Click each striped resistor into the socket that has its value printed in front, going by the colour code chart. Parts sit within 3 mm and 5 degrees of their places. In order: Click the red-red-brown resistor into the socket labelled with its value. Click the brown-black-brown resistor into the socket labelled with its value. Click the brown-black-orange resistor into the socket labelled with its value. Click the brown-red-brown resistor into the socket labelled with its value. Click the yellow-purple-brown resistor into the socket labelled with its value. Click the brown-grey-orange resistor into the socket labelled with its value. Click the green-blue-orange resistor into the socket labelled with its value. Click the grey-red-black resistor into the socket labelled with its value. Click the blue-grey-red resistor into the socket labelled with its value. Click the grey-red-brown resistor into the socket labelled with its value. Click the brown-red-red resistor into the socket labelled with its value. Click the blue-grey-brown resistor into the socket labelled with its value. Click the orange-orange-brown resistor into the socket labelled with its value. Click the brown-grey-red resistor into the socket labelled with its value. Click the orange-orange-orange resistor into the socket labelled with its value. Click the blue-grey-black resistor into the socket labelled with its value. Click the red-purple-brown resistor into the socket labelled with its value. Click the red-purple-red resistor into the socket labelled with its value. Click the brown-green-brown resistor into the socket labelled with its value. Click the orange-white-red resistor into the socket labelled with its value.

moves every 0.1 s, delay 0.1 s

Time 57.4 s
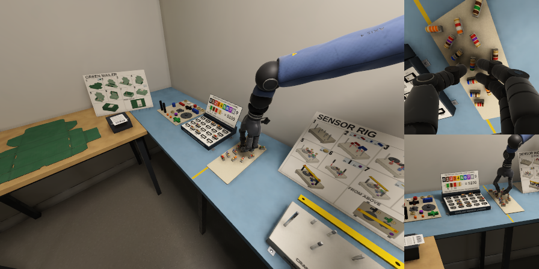C538 R556617382498599510519510402016t500480676i515519678m485518678e639484318

R500502500
R499507500
R499510499499500500500
R499511499
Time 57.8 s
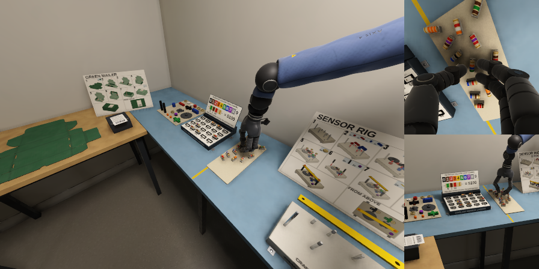C538 R556620382498600510518510402016t500480676i515519678m485518678e638486319

R499509499
R499506499
hold
hold
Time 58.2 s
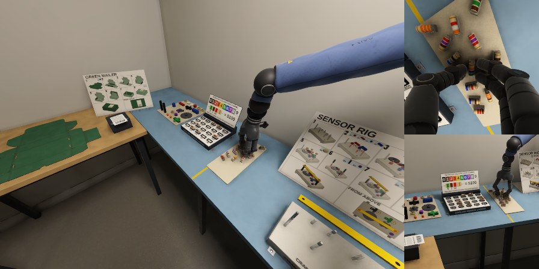C538 R556623382498600509518509402016t500480676i515519678m485518678e638488320

hold
R499499499t500505500i500495500m500494500
hold
Rt500505500m500494499
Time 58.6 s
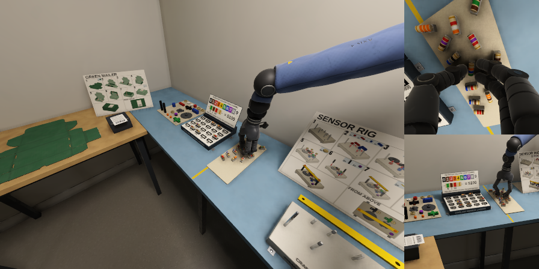C538 R556624382498600509518509402012t500482676i515517678m485516679e639488320

Rt500505500i500495500m500494499
R499499499t500499500i500495500m500494500
Rt500504499i500497499m500497499
R499494500t500513494i500492496m500491496
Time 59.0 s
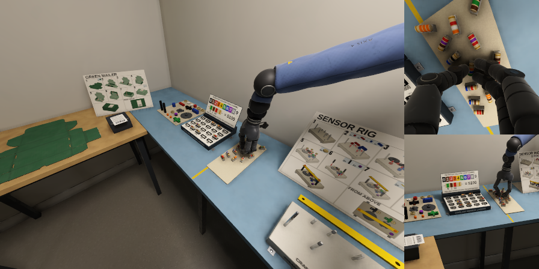C538 R556624382498600509518509402006t500484677i515513679m485511679e639488320

R499488500500501500500t500523489i500486493m500486492
R498479501500502500500t500524488i500483492m500483492e499489493
R495474504500504500500
R487475515500510499500i500482492m500482492
